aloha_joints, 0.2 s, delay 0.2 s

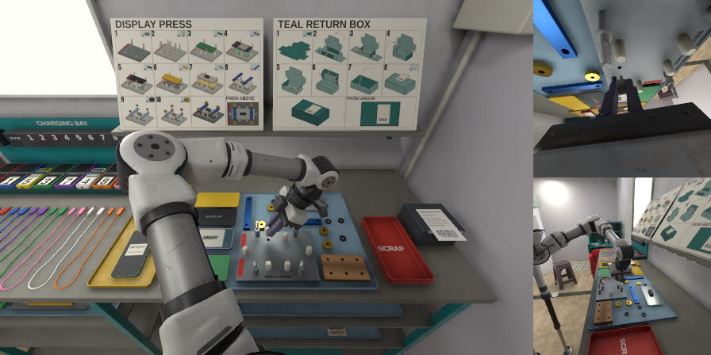R joints -37 113 104 114 78 102 9, 649 -11 66, -10 55 -83, -98 -18 0, 15. Torso joints 638. Base. Head 0 38. Camera 256 0 562, 79 0 -62, 0 -100 0
[-0.652, 1.971, 1.813, 1.987, 1.368, 1.788, 0.152, 0.13, 0.638, 0.000, 0.000, 0.000, 0.001, 0.665]

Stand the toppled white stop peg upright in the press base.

[-0.630, 1.956, 1.839, 1.979, 1.384, 1.788, 0.142, 0.07, 0.638, 0.000, 0.000, 0.000, 0.002, 0.664]
